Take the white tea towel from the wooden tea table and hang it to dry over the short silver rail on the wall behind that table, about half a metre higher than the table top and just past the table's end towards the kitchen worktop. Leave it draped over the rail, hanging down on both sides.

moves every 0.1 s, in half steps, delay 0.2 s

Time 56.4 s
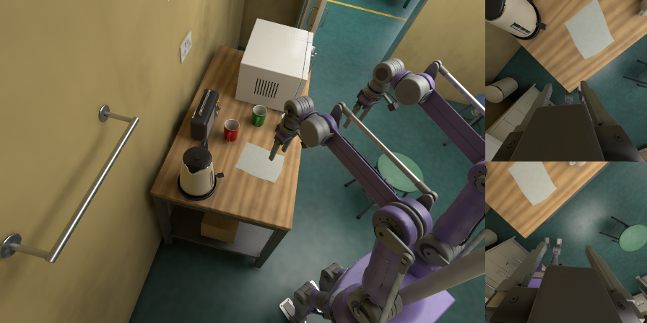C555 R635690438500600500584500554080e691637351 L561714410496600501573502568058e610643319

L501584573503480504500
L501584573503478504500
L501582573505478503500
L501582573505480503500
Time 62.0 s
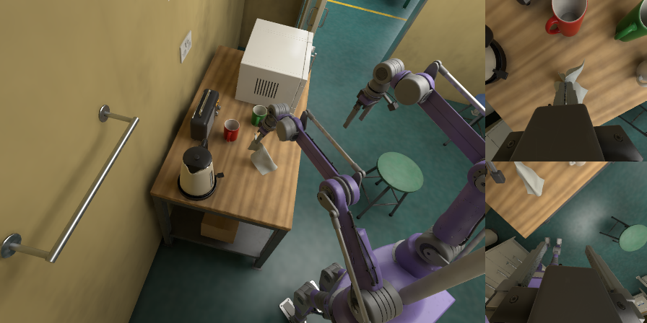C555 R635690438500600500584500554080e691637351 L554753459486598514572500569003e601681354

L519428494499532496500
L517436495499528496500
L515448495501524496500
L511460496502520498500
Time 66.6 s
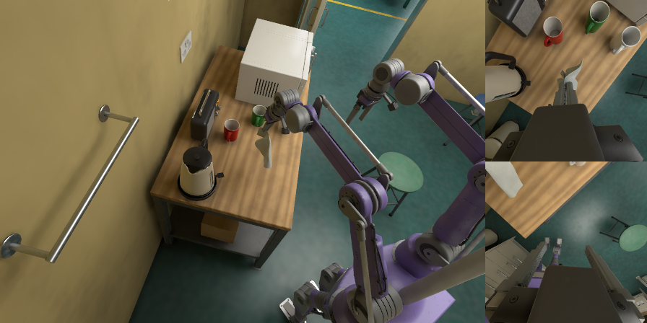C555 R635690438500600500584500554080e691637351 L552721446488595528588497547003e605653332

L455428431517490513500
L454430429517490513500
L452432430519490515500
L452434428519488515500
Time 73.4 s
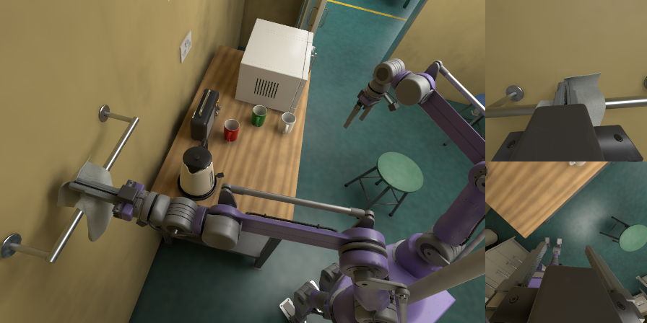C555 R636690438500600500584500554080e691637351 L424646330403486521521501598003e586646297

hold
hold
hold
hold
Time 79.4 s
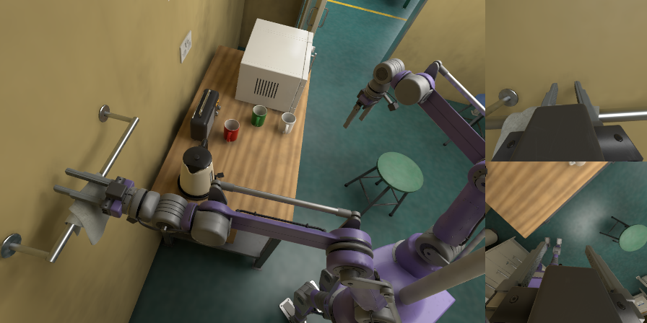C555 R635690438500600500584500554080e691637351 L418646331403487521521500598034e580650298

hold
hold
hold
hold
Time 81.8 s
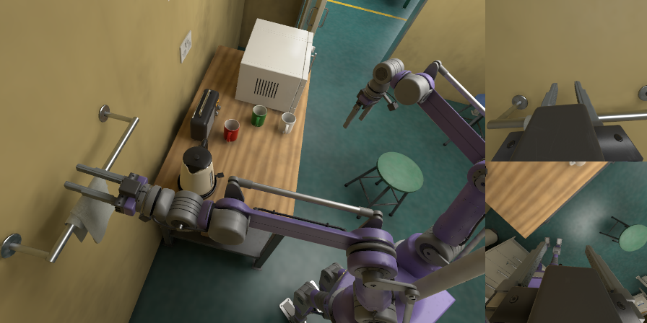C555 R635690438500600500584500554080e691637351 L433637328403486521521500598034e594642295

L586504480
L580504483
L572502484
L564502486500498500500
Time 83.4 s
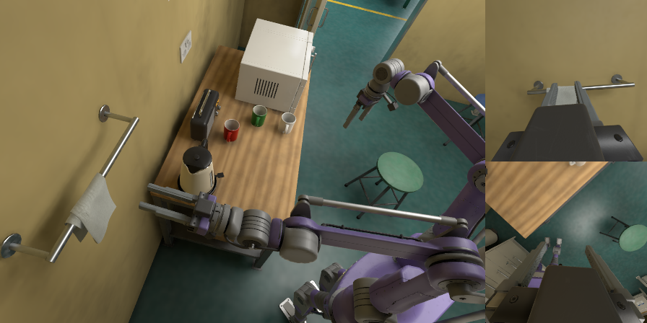C555 R635690438500600500584500554080e691637351 L466638320403486520520500598034e628633289

hold
hold
hold
hold
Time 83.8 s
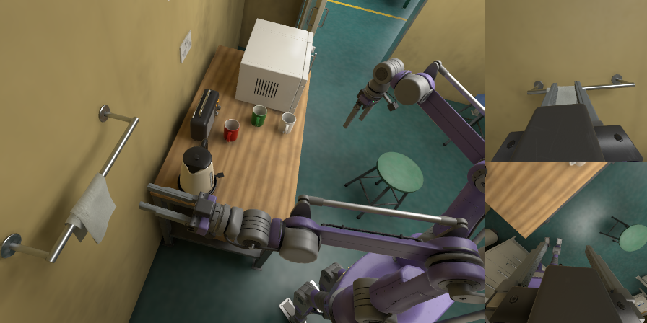C555 R635690438500600500584500554080e691637351 L465638320403486520520500598034e628633289

done
